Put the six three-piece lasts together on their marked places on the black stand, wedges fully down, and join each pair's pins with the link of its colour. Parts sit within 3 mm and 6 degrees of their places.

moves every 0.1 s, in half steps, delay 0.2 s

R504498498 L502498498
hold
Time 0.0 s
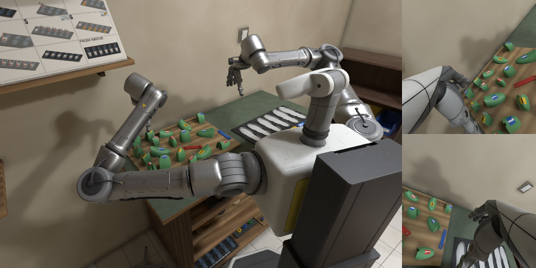C534 R535611507500600500471500596104t509490633i525612635m507613635r489613631e628580500 L439631467500600500529500404104t509510633i525388635m507387635r489387631e421632375

Rr500489501
Rr499455493
Ri501500500r499437468
Rr500447443
Rr501475449
hold
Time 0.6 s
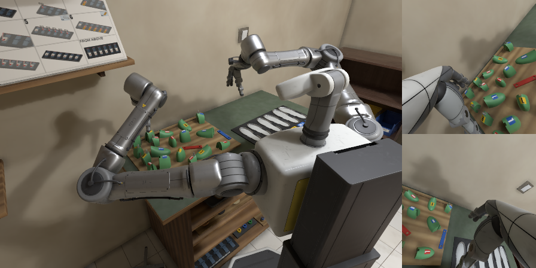C534 R535611506500600500471500596104t509490633i525612635m507613635r488568623e628579500 L439631467500600500529500404104t509510633i525388635m507387635r489387631e421632375

Rr501500492
hold
B499499504
B498498515
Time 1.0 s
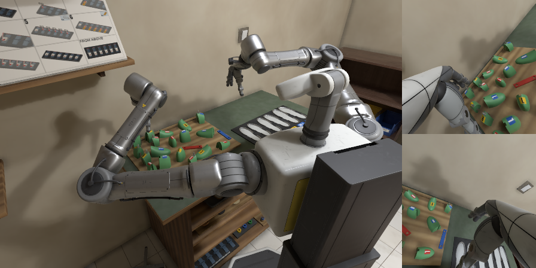C534 R535611506500600500471500596104t509490633i526612635m507613635r489543572e628579500 L439631467500600500529500404104t509510633i525388635m507387635r489387631e421632375

R502498498 B496496530
B495494545
B493493557
B492492566
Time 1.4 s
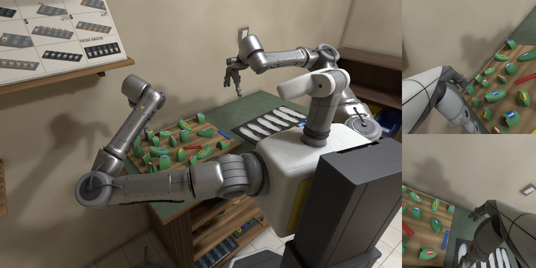C534 R530611504500600500467500594104t509490633i526612635m507613635r489543572e624579502 L436631461500600500533500406104t509510633i525388635m507387635r489387631e422631368

B491490572
B491489575
B491490574
B491491570
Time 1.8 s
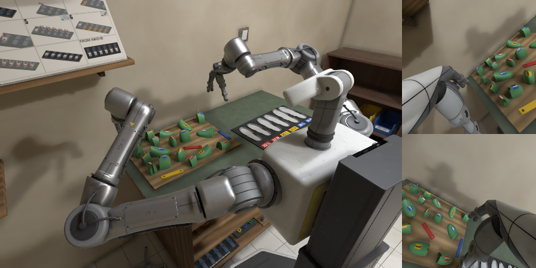C534 R511611491500600500451500587104t509490633i526612635m507613635r489543572e604579506 L427631431500600500549500413104t509510633i525388635m507387635r489387631e430632337

B492492562
B494494550
B495495536
B497497521
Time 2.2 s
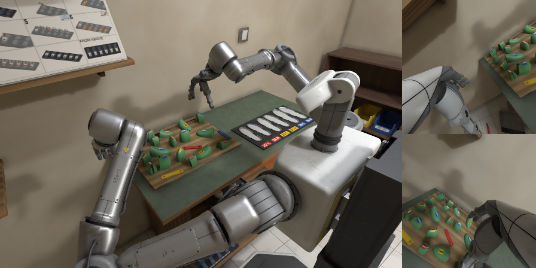C534 R494611472500600500434500575104t509490633i526612635m507613635r489543572e582580506 L423631397500600500566500425104t509510633i525388635m507387635r489387631e445632306

hold
hold
hold
hold
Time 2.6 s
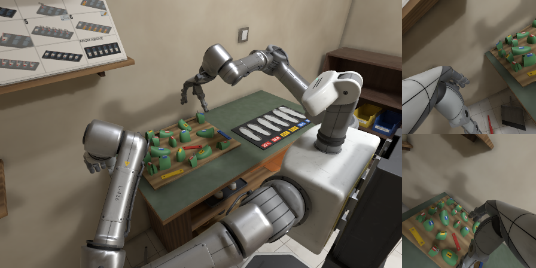C534 R489611465500600500429500570104t509490633i526612635m507613635r489543572e574580505 L424630385500600500571500430104t509510633i525388635m507387635r489387631e452632296

hold
hold
hold
R500486502500498500500t500503501i500498501m500499500
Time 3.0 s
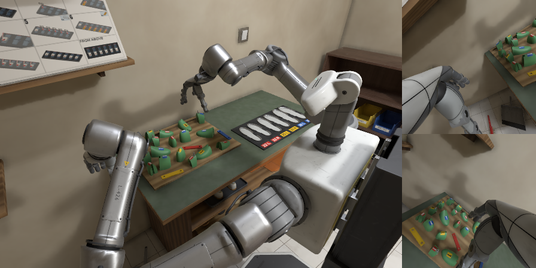C534 R489611465500600500429500571104t509490633i526612635m507613635r489543572e574579505 L424631385500600500571500430104t509510633i525388635m507387635r489387631e452632296

R497474508500492500500t501507501i500495501m500495500
R484474525500474500500t502510501i500491501m500492500
R467484546500454500500t502510500i500492499m500490500
R449494570500436502500t501509499i500497498m500489500
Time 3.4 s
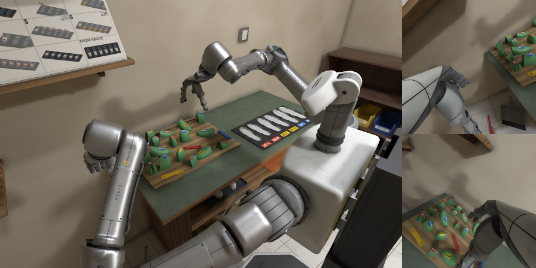C534 R488609466501600500427500569101t509493634i526609636m507611635r489543572e574579505 L424631385500600500571500430104t509510633i525388635m507387635r489387631e452632296

R438498585498422502500t501509500m500489500
R434502591498416502500t502509500i500497499m500489500
R434510589498416504500t502510500i500493500m500489500
R434538585500416504500t502510500i500490500m500489500
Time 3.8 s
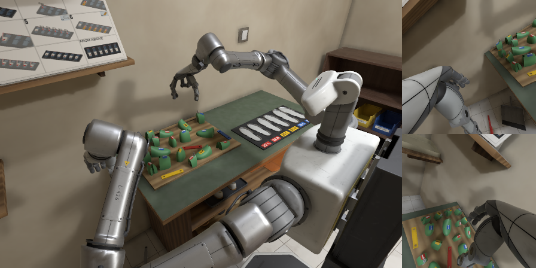C534 R478607479502600500405501532077t511506634i526600636m507598635r489543572e577587509 L424631386500600500571500430104t509510633i525388635m507387635r489387631e452632296

R438572581500420504500t502510500i500490500m500489500
R449610568500434502500t501508500i500489500m500495500
R462636553500450502500t500502500i500489500m500495500
R476650536500466502500t500502500i500495500e467582488
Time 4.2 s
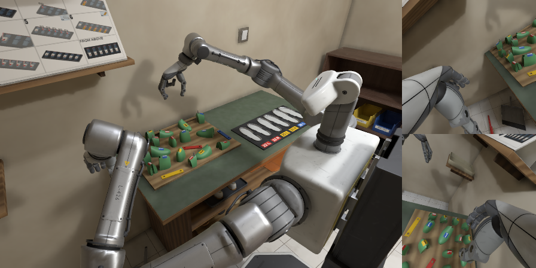C534 R464614496501600500404501474053t513518634i525590635m506584635r489543572e568597508 L424631385500600500571500430104t509510633i525388635m507387635r489387631e452632296

R486650523500478502500i500496500e481582491
R493648515500488502500t500506499i500497499m500497499r500500499e492580495
R497640508500492502500t500499500i500498500m501500500r500501500e496580494
R500608502t500500501m500501500r501500500e500558496
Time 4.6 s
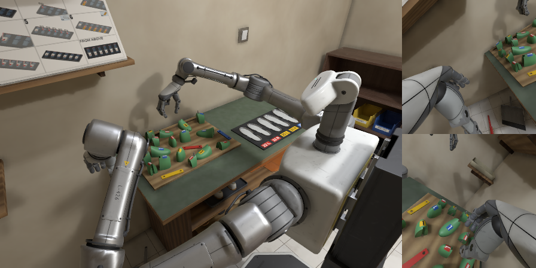C534 R457644505501600500415500448042t514521634i525581636m506579635r489543572e561614505 L424631386500600500571500429104t509510633i525388635m507387635r489387631e452632296

R502572500t500498500r500500501e496542494
R504532500
hold
hold
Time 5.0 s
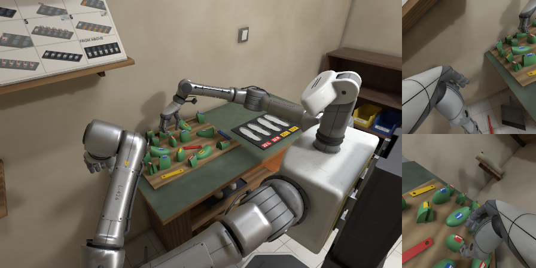C534 R456668506500600499417500445040t514522634i525579636m507579635r490543572e561626505 L424631386500600500571500430104t509510633i525388635m507387635r489387631e452632296

Rr500500499
hold
hold
R504496498
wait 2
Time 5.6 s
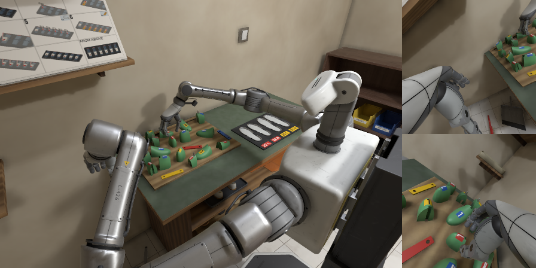C534 R457669506500600500417500445040t514522634i525579636m506579635r489543571e561627505 L424631386500600500571500430104t509510633i525388635m507387635r489387631e452632296

R504498500
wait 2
R498518500
R490538499
R492546499
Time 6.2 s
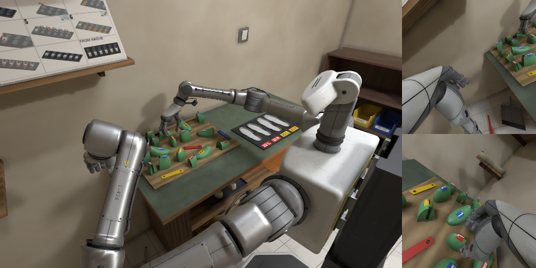C534 R457669506500600500417500445040t514522634i525579636m506579635r489543571e561627505 L424631385500600500571500430104t509510633i525388635m507387635r489387631e452632296

R496538500
R502530500
R504522500
R504512500
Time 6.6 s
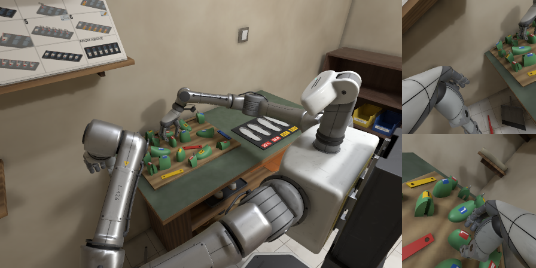C534 R455678506500600499417500445040t514522634i525579636m506579635r489543571e559631503 L424631386500600500571500430104t509510633i525388635m507387635r489387631e452632296

hold
hold
hold
Rt500502501i500496500m500497500
Rt501504501i500495500m500495500
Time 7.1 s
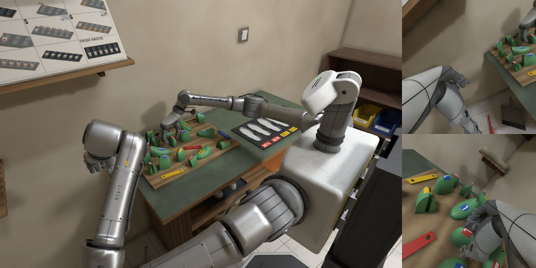C534 R455681506500600500417500445040t514522634i525579636m506579635r489543571e559633503 L424631385500600500571500430104t509510633i525388635m507387635r489387631e452632296

Ri500495500
Rt501505500i500495500m500495500
Rt501505500i500495500m500495500
Rt501505500i500494500m500495500
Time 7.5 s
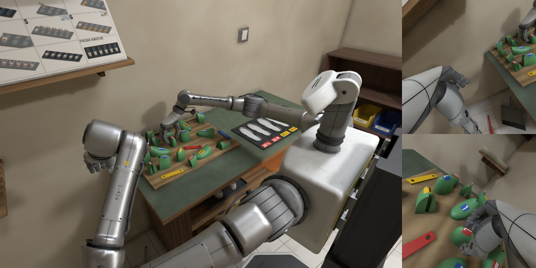C534 R455681506500600500417500445032t514526634i525574636m506575635r489543571e559633503 L424631385500600500571500430104t509510633i525388635m507387635r489387631e452632296

Rt500500499i500494500m500501500
Rt501510497i499496498m500496498r500500499
Rt502521494i499493497m500491496r500500497
Rt503529491i498489496m500488495
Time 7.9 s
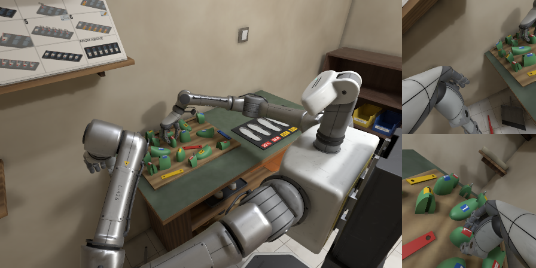C534 R455681506500600500417500445029t514526635i526569636m507573636r489543571e559633503 L424631385500600500571500430104t509510633i525388635m507387635r489387631e452632296

R504486500t503527492r500500497
R504464500t502525492m499488495r500500497
R520432501t502525492i498487496r500500497
R546402503t502525492r500501497e536454534
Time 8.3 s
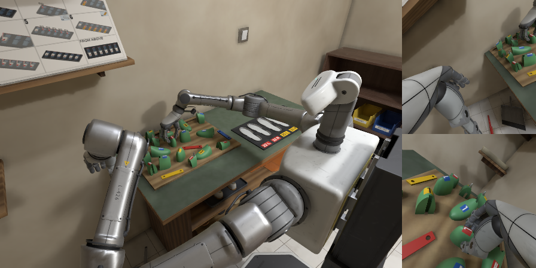C534 R455679506500600500417500445026t515529634i526570635m507572635r489543567e559633503 L424631386500600500571500430104t509510633i525388635m507387635r489387631e452632296

R583398510t502525492r500501497e574454553
R619420514500498500500t502525492m500488496r500501497
R644454518t502525492r500501497
R654478519498496498500t502525492
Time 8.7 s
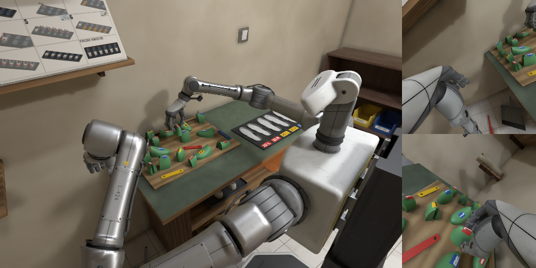C534 R466661507500600501417500445025t515529634i525570635m506572635r489544564e569625510 L424631385500600500571500429104t509510633i525388635m507387635r489387631e452631296

R658492517498496498500t502525492r500501498
R660498517498496498500t502525492r500501499e644500528
R660500517t502525492r500501499e645494516
R660500519498496498500t502525492e647486504
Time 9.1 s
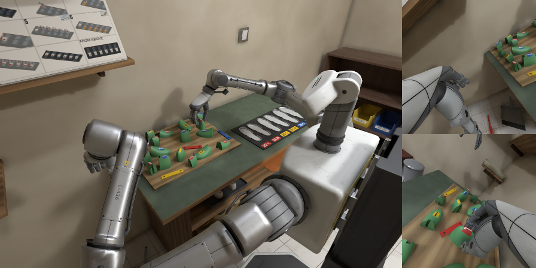C534 R497657511499600501418500443025t515529634i525570635m507572635r489546561e598625521 L424631386500600500571500430104t509510633i525388635m507387635r489387631e452632296

R660504519t502525492
R658508519498496496500t502525492
R658516517t502525492
R656526517498496496500t502525492
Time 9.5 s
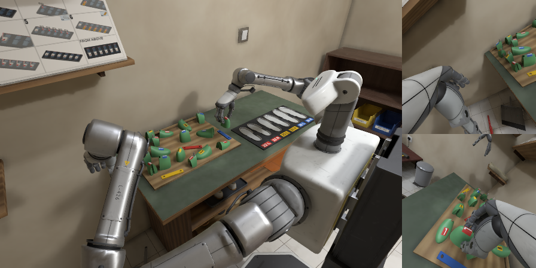C534 R529658515498600501419499442025t515529634i525570635m507572635r489546560e631623523 L424630386500600500571500429104t509510633i525388635m507387635r489387631e452632296

R645544516t502525492
R629566515498498498500t501525492e601460449
R597574509498498498500t501525492
R554564504t501525492
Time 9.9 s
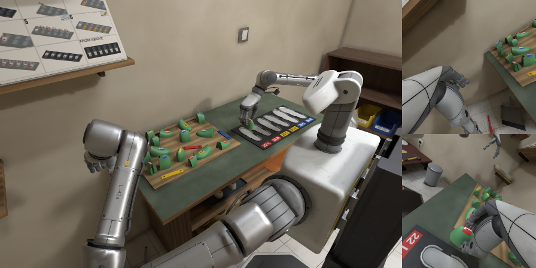C534 R560665518499600501420500440025t515529634i525570635m507572635r489546560e660616514 L424630386500600500571500429104t509510633i525388635m507387635r489387631e452632296

R522542500t501525492
R506520500t501525492
Rt501525492
R502498498t501525492
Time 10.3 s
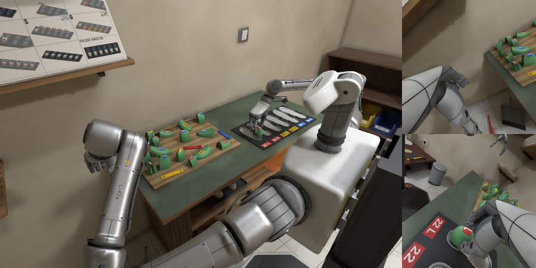C534 R570677519500600500420500439025t515529634i525570635m507572635r489546560e669612508 L424630386500600500571500430104t509510633i525388635m507387635r489387631e452632296

Rt501525492
R502504500t501525492
R502516502496502502500t501525492
R504522502496502504500t501525492
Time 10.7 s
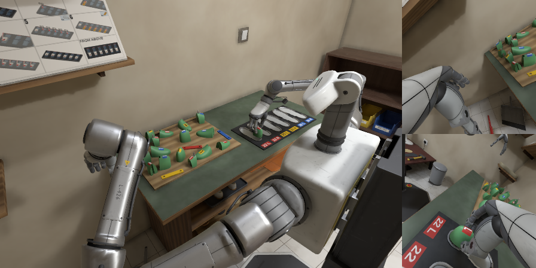C534 R570677519500600500420500439025t515529634i525570635m507572635r489546560e669613508 L424630386500600500571500430104t509510633i525388635m507387635r489387631e452632296

R504518500t501525492
R502512498t501525492
R500508498t501525492
R500508498t501525492
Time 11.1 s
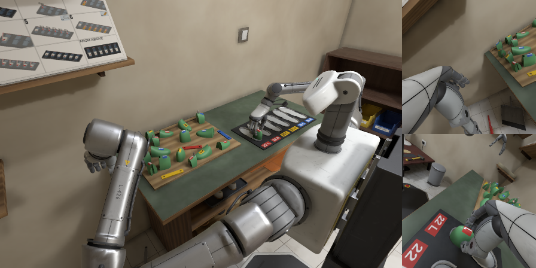C534 R570681520498600498420498440025t515529634i525570635m507572635r489546560e670614508 L424630386500600500571500430104t509510633i525388635m507387635r489387631e452632296

Rt501525492
Rt501524492
Rt501524492
Rt501524492m500487495
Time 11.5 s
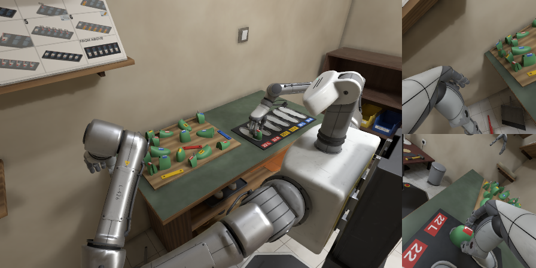C534 R570681520498600499420498440025t515530634i525570635m507572635r489546560e669615508 L424631385500600500571500430104t509510633i525388635m507387635r489387631e452632296

R502502498t500524493
R502494498t500524493
R502488498t500524493m499487495
R502480500t500525492
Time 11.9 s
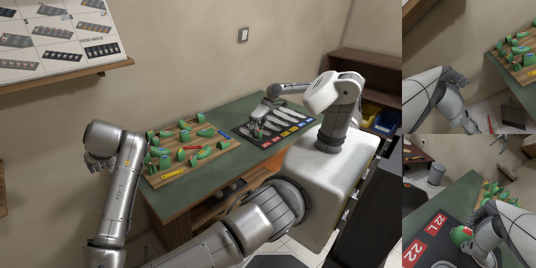C534 R570681520498600499420498440025t515529634i525570635m507572635r489546560e669615508 L424631386500600500571500430104t509510633i525388635m507387635r489387631e452632296

R502482498t500525492
R502490498t500525492
Rt500525492
Rt500525492
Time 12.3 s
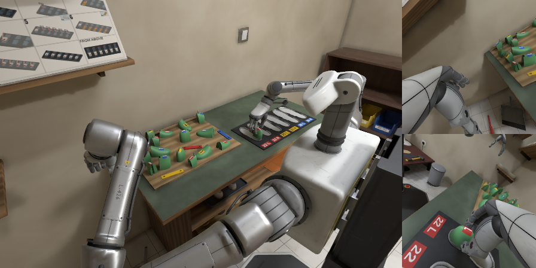C534 R570678519498600499420498440025t515529634i525570635m507572635r489546560e670613508 L424630386500600500571500430104t509510633i525388635m507387635r489387631e452632296

Rt500525492
Rt500525492
Rt500525492
R500498498t500525492
Rt500525492
Rt500524492
Rt500524492
Rt500525492
Rt500524492
R502504500498500502500t500524492
R502512500498500504500t500524492
R502514500498500504500t500524492
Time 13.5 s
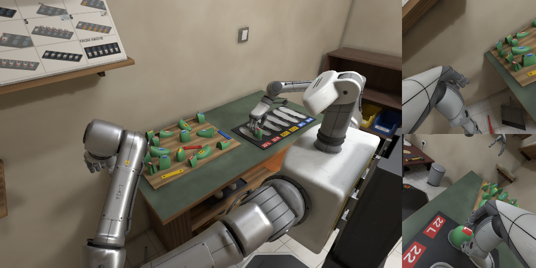C534 R570678519498600498420498440025t515529634i525570635m507572635r489546560e669614508 L424630386500600500571500430104t509510633i525388635m507387635r489387631e452632296

R502512500t500524492
R502510498t500524492
R502508498t500524493i499487496
R502508498t500524493
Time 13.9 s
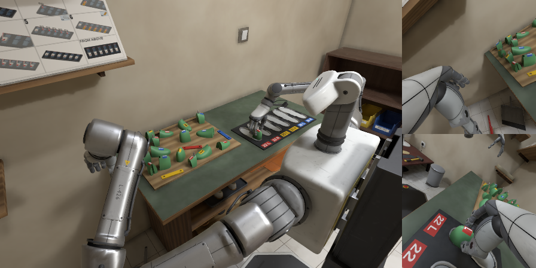C534 R570681520496600497420495440025t515529634i525570635m507572635r489546560e670615508 L424630386500600500571500430104t509510633i525388635m507387635r489387631e452632296

Rt500524493
Rt500524493
Rt500524493
Rt500524493
R504500498t500524493
R504492498t500524493
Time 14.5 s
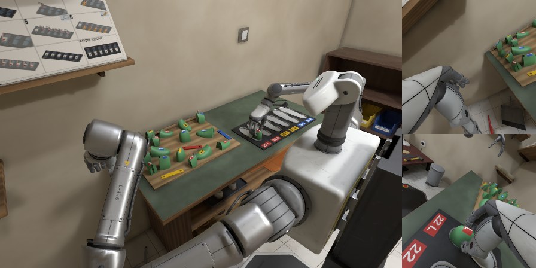C534 R570681520496600498420495440025t515529634i526570635m507572635r489546560e670615508 L424631386500600500571500430104t509510633i525388635m507387635r489387631e452632296

R502486498t500524492i498488496
R502482498t500525492
R502486498t500525492
Rt500525492
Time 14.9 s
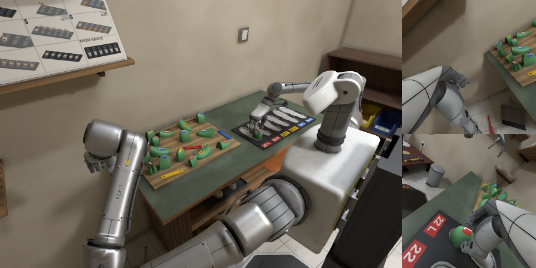C534 R570679520496600497420495440025t515529634i526569635m507572635r489546560e670614508 L424630386500600500571500430104t509510633i525388635m507387635r489387631e452632296

Rt500525492
R500498500t500525492
Rt500525492
R500504500502504502500t500525492
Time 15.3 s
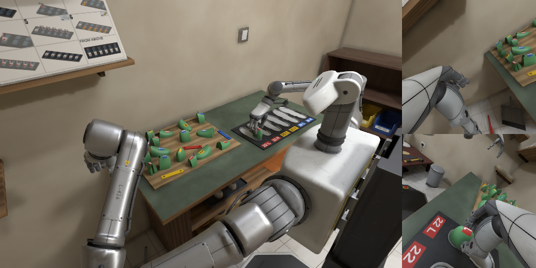C534 R570678520496600497420495440025t515529634i526569635m507572635r489546560e670614508 L424630386500600500571500430104t509510633i525388635m507387635r489387631e452632296

R502510500502506502500t500525492
R502512498502504502500t500525492
R500512498t500524492
R500510498t500524492
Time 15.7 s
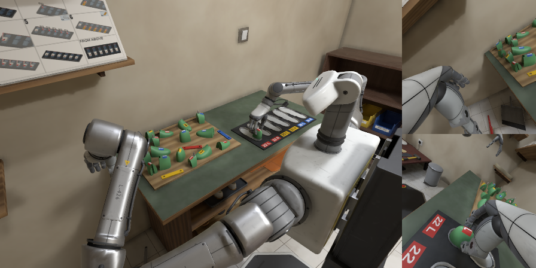C534 R570680520495600498418495442025t515529634i526569635m507572635r489546560e671614507 L424630386500600500571500430104t509510633i525388635m507387635r489387631e452632296

R502508498t500524492
Rt500524493
Rt500524493
Rt500524493
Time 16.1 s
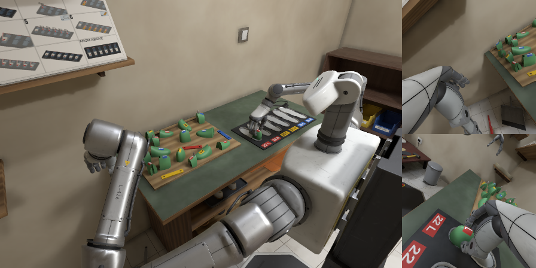C534 R570681520495600499418495442025t515529634i526570635m507572635r489546560e671614507 L424630385500600500571500430104t509510633i525388635m507387635r489387631e452632296

Rt500524493
Rt500524493
R502500500t500524493
R502492500t500524493
R502486500t500524493
R502480498t501524492
Rt501524492
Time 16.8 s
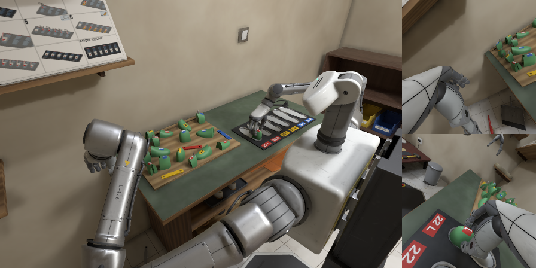C534 R570681520495600499418495442025t515529634i526569635m507572635r489546560e671614507 L424631386500600500571500430104t509510633i525388635m507387635r489387631e452632296

R502492498t501524492
Rt501524493
Rt501524493
R502500498t501524493
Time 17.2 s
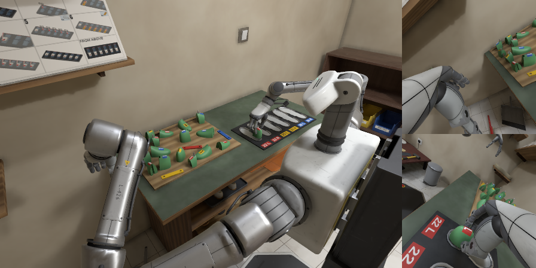C534 R570678520495600499418495442025t515529634i526570635m507572635r489546560e671613507 L424630386500600500571500430104t509510633i525388635m507387635r489387631e452632296

R502506498t501524493
R502512498t501524492
R502514498t501524492
R502512498t501524492
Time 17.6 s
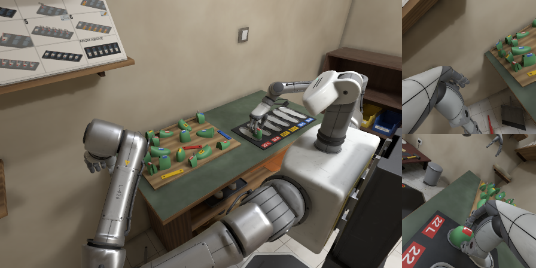C534 R570679520495600499418495442025t515529634i526569635m507572635r489546560e671613507 L424630386500600500571500430104t509510633i525388635m507387635r489387631e452632296

R502510498t501524493
R502510498t501524493i497487496
Rt501524493
Rt501524493
